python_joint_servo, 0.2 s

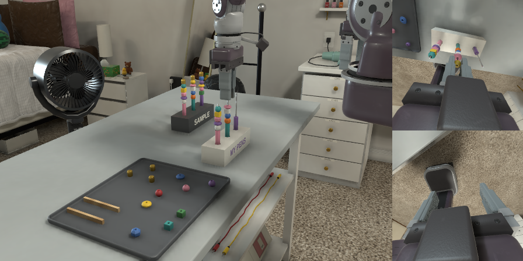R joints 18 -2 36 119 0 27 -18, 313 -271 997, 0 0 -100, 0 -100 0, 94. L joints -11 35 16 95 0 34 29, 470 109 949, -1 0 -100, 31 -95 -1, 14. Torso joints 754. Base. Camera -163 826 1206, 68 -65 -35, -69 -72 -1
right.servo_j([0.312, -0.034, 0.630, 2.080, 0.001, 0.466, -0.313])
right.gripper.move(0.094)
left.servo_j([-0.194, 0.619, 0.278, 1.654, -0.005, 0.597, 0.511])
left.gripper.move(0.014)
torso.move(0.754)
base.move(0.000, 0.000, 0.000)

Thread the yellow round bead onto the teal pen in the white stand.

left.servo_j([-0.194, 0.623, 0.280, 1.652, -0.005, 0.591, 0.511])
left.gripper.move(0.012)
